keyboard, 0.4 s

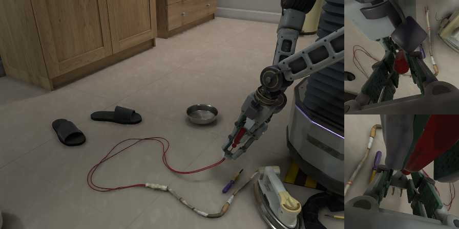R 191 652 900, -69 59 -41, -69 -37 62, 33. L 217 566 878, -32 93 20, 70 37 -61, 23. Camera 756, -1 49 87, 100 2 0

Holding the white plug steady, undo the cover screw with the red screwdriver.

R> x32 L> d2 w1 x23
